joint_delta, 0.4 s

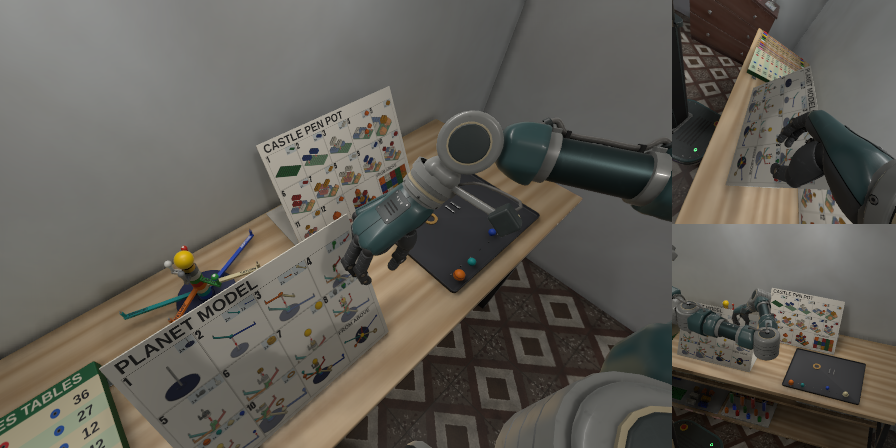R joints 89 87 -91 129 117 -64 -53, 338 -204 283, -1 0 -100, 4 100 0, 33, tips 15 23 125, 23 71 125, 6 71 125, -9 40 66, -21 39 59. Torso joints 750. Base. Head -24 50. Camera 122 -37 707, 59 -26 -77, -41 -91 0

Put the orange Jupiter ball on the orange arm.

R442630460449539469272500t500500500i500499500m500500500r500500500l500500500 T497 B500500500
